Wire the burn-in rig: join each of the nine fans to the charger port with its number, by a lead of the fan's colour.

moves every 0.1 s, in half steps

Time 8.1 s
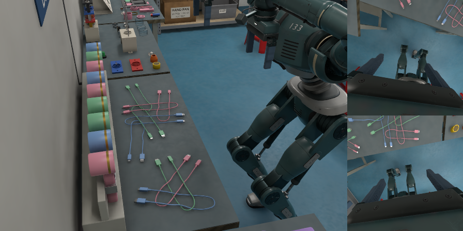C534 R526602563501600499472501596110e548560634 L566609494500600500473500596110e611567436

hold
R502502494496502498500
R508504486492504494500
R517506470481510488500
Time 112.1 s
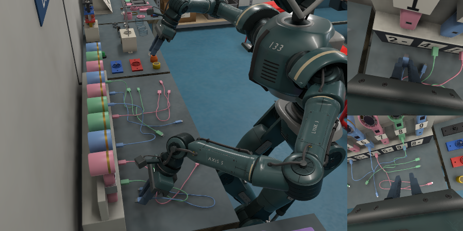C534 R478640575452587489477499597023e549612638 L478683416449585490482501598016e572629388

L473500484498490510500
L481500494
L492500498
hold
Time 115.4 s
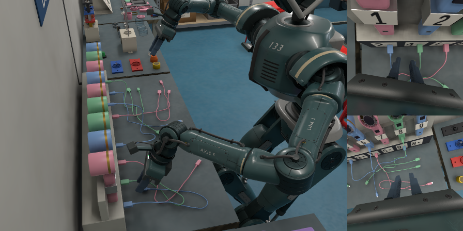C534 R478640575452587489477499597023e549612638 L476678426455589501505501600025e567627390

L505522522498504498500
hold
L502504502500500500500
L500500500
hold
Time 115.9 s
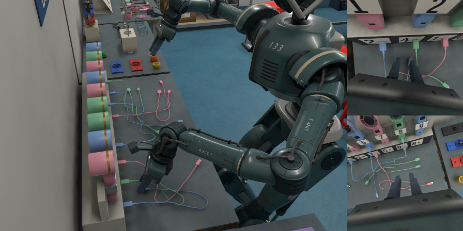C534 R478640575452587489477499597023e549611638 L477681428456590501506501600025e566628391

L500508500
L500524500
L499534504
L500534508
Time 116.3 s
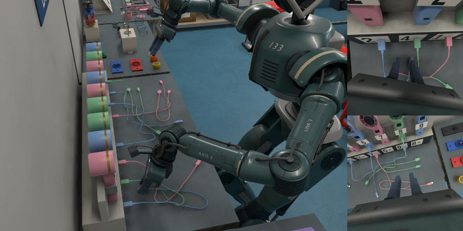C534 R478640574452587489477499597023e549612638 L477685429456590501506501600025e566630391

L502524519
L502512527500500498500
L502510527
L503520515
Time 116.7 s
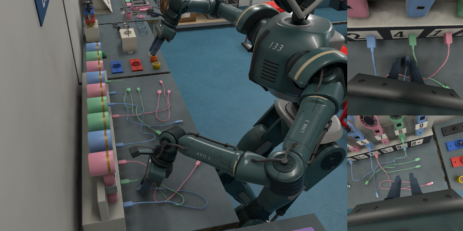C534 R478640575452587489477499597023e549611638 L477688433457590501506501600025e565632393

L503522507
hold
hold
hold
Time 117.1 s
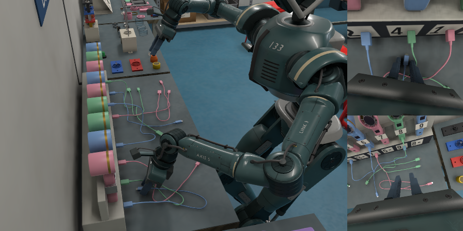C534 R478640575451587489477499597023e549611638 L477691434457590501506501600025e564633394

L500504500500500500475
hold
hold
L498504500
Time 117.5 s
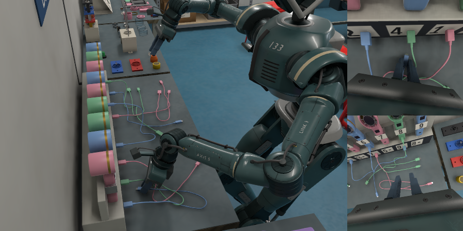C534 R478640575451587489477499597023e549611638 L477691434457590501506501600012e564633394

hold
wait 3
L515500499e510492490
L529494498
L530468495500492502500
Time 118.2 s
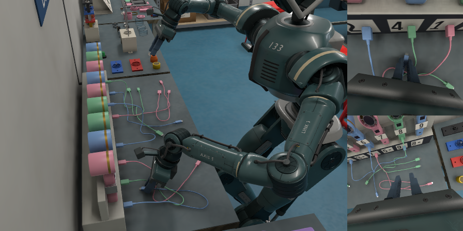C534 R478640575452587489477499597023e549612638 L481690434457590501506501600012e566632392

L522438495501482506500
L511416498500474508500
L498412502500470508500
L475434511498472508500
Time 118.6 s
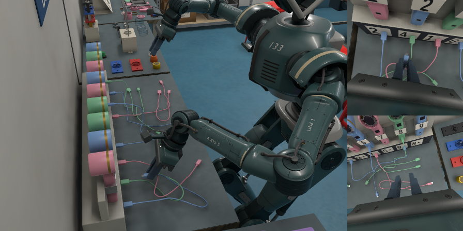C534 R478640575452587489477499597023e549612638 L482673434452587493487501599012e568628390

L454462520499476506500
L451486517500486502500
L461494508500494498500
L479500501
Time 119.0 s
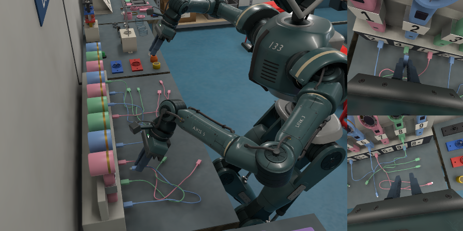C534 R478640575452587489477499597023e549612638 L473670436452587488478501598012e559627396

L492500500500500498500e491490504
Le498492500
hold
L502502500
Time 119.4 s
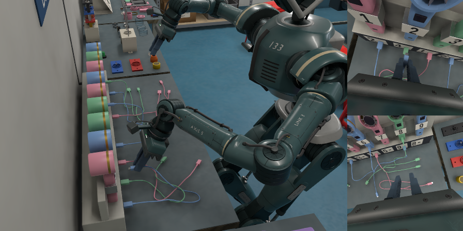C534 R478640575452587489477499597023e549611638 L473670436453587488478501598012e558626396

hold
hold
L484498496
L469494493
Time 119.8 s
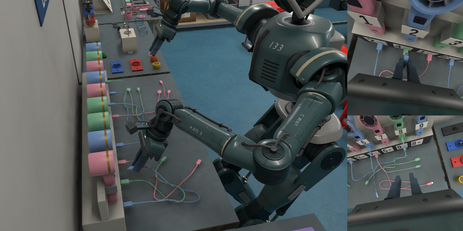C534 R478640574452587489477499597023e549611638 L471670436453587488478501598012e557626397

L461492493
L461492493
L469496493
L479498495
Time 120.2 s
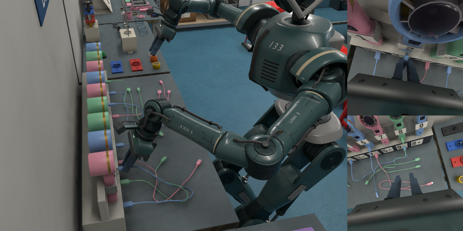C534 R478640575452587489477499597023e549611638 L464669434453587488478502598012e553626400

L484500496
L482498498
L479500495
L471500493
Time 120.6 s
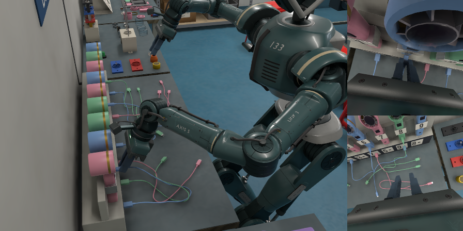C534 R478640575451587489477499597023e549611638 L462669434454588488478502598012e551625402

L473500494
L482500496
L492500498
L502500500
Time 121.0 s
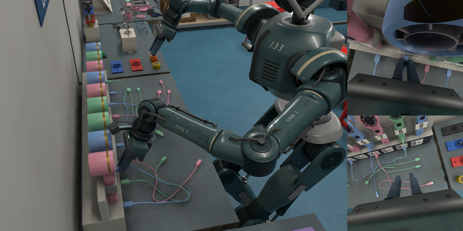C534 R478640575452587489477499597023e549611638 L461669434454588488478502598012e551625402

L504500501
L503500503
hold
hold
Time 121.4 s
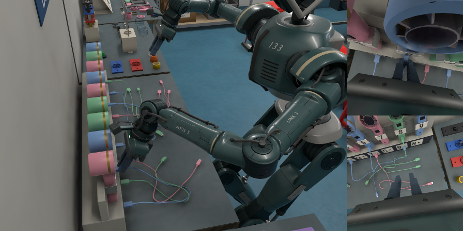C534 R478640575452587489477499597023e549611638 L461669434453587488478502598012e552626401

L503500503500500500512
hold
hold
L500500498
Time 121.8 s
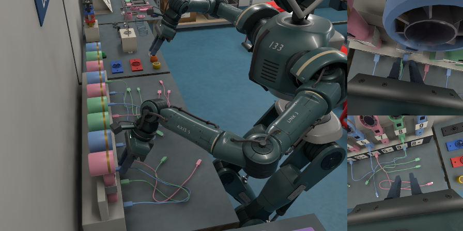C534 R478640575452587489477499597023e549611638 L462669434453587488478502598024e552626401

L506492501500504500500
L518476504500510500500
L529468515500520500507
L536470531500534500500e522486476
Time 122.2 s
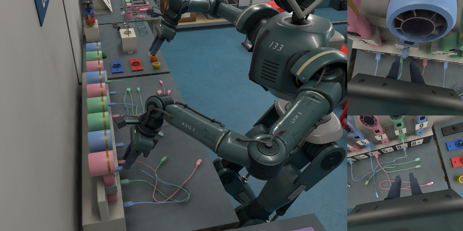C534 R478640574452587489477499597023e549611638 L466664436452587493488502599031e554625399

L536480539500546500500e524490477
L530490540500554500500e523494479
L527498541502558500500e520500484
L529500544502560500500e517502488
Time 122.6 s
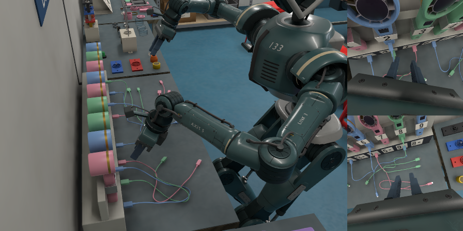C534 R478640574452587489477499597023e549612638 L473662445453587513527501596031e559623395

L532500546502560500500e512504492
L532500546500560500500e507504495
L534500547500560500500e505502497
L537500545502560500500
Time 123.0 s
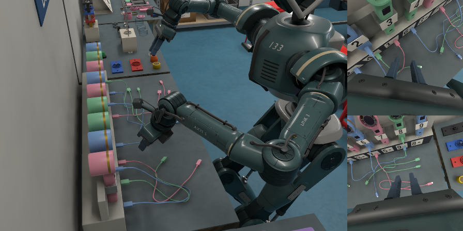C534 R478640575452587489477499597023e549611638 L480662455462587532565501576031e561624393

L535502545502560500500
L534506541500560500500
L530510538500560500500
L529520533500560500500
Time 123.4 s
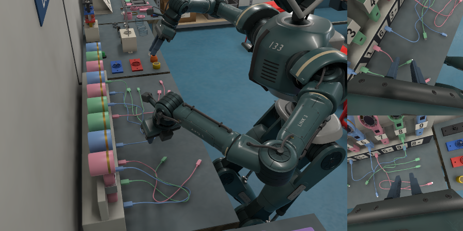C534 R478640575452587489477499597023e549611638 L486664463479587545591500542031e559625395

L524532528502558500500
L520546521502558500500
L515554514502558500500
L510558509500556500500
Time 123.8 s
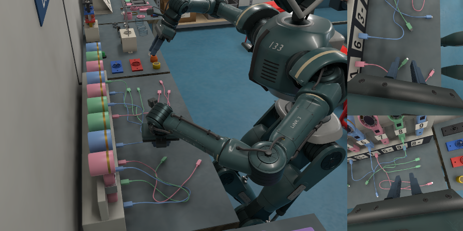C534 R478640575452587489477499597023e549611638 L490674467500586551600499501031e555630399

L507550506500546500500e477514528
L505538503500534502500e481506520
L503522503500520502500
L500510500500510500500
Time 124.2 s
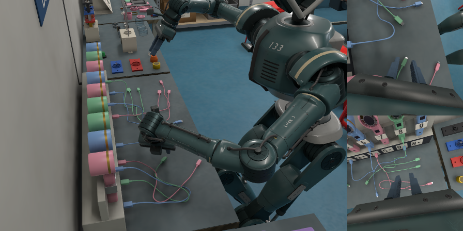C534 R478640575452587489477499597023e549612638 L492681468511586549598500480031e552632404

L500502500
hold
hold
L500514500500498500500
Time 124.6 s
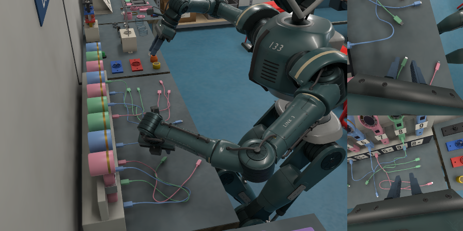C534 R478640575452587489477499597023e549612638 L491681468511586549598499479031e551633405

L500526500500496500500
L502536500500496500500
L502536500
L502534500500498500500
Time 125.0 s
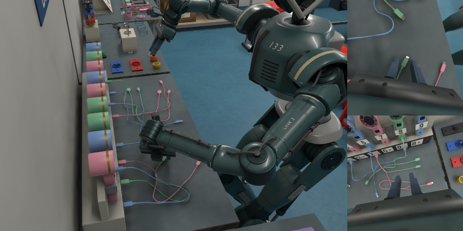C534 R478640574452587489477499597023e549612638 L492688468510586550598499481031e552636405

L500530500500496500500
L500520500
hold
hold
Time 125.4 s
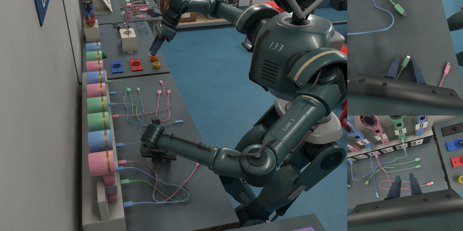C534 R478640574451587489477499597023e549612638 L492691468509586550599499483031e553637405

L500502500500500500470
hold
hold
hold
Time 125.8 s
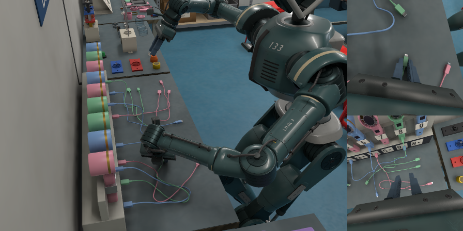C534 R478640575452587489477499597023e549612638 L492691468509586550599500483012e553637405

hold
hold
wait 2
L500490498498490500500
L498478498498478500500
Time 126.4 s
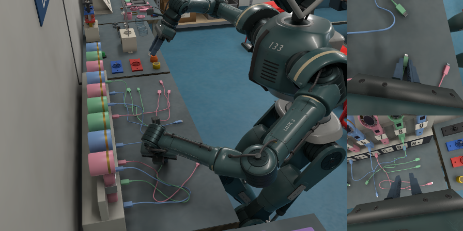C534 R478640575452587489477499597023e549612638 L492690468507586550599499487012e553637405

L497460497500464500500
L497450495502454500500
L495442495502446500500
L493442496500442500500e524472468
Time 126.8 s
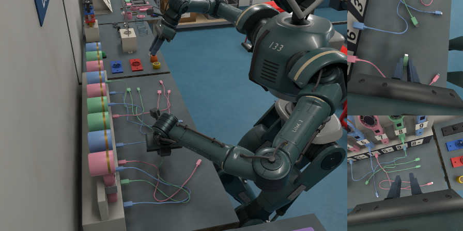C534 R478640574452587489477499597023e549612638 L491679467489586550598500521012e559634398

L487448501500442500500e513472478
L481458504500440500500e503476488
L475468509500440498500
L470478514500440498500
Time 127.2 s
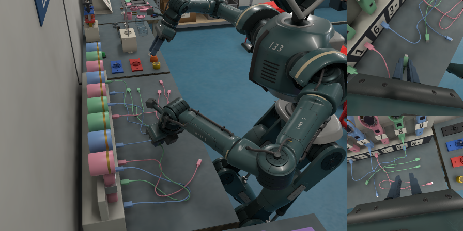C534 R478640574452587489477499597023e549612638 L486671468470586540580500560012e560629395

L465488519500440500500
L460496522500440500500
L457498525500440500500
L455500525500440500500
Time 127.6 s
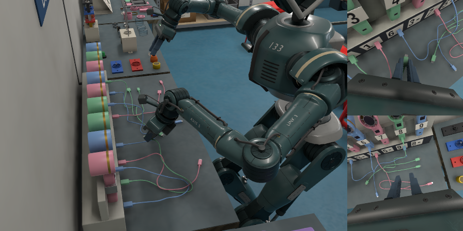C534 R478640574452587489477499597023e549612638 L478670473455586523548501588012e553629402

L458500523500440500500
L458500523500440500500
L460500522500440500500
L465500521500440500500
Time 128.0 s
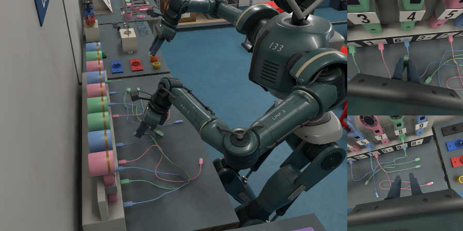C534 R478640575452587489477499597023e549612638 L469670477449586502507501600012e543631414

L470500516500444502500
L475500513500452502500
L473500510501470506500
L472498508500488510500
